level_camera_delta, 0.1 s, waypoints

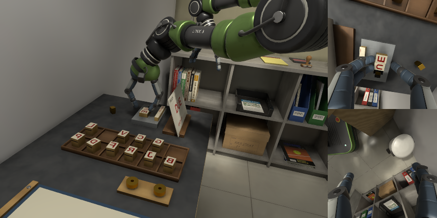R 204 239 988, 0 100 0, -69 0 72, 126, tips 0 -75 146, 12 74 147, -12 74 147. L -41 308 657, 1 100 -1, -99 1 16, 36, tips 0 27 145, 12 -25 147, -12 -25 147. Base. Camera 363, 3 44 90, 100 -8 0

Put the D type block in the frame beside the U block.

R499500500500500500500 L441492401500426502501t500500500i500499500m500500500 B500500500
